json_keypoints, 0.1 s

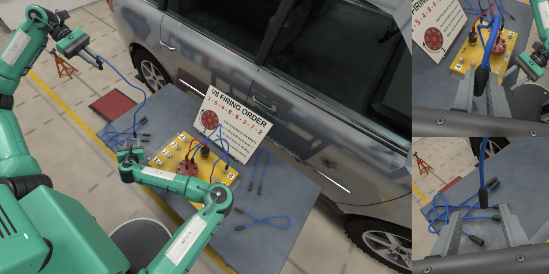R 449 254 218, 52 74 -42, 80 -60 -7, 46. L 531 432 534, 24 -78 -58, -96 -26 -5, 15. Base. Camera 305 -279 1023, 43 30 -85, 64 -76 6
{"right": {"points": [386.9, 164.5, 268.4, 422.9, 273.5, 220.1, 475.8, 233.7, 215.4]}, "left": {"points": [501.7, 525.4, 603.7, 513.5, 427.8, 532.7, 547.5, 437.0, 534.5]}, "base": [0.0, 0.0, 0.000]}

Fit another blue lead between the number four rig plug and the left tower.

{"right": {"points": [415.9, 193.8, 253.2, 445.3, 299.2, 193.8, 497.1, 258.6, 184.6]}, "left": {"points": [501.8, 525.5, 603.7, 521.1, 429.8, 533.2, 540.4, 435.1, 534.2]}}
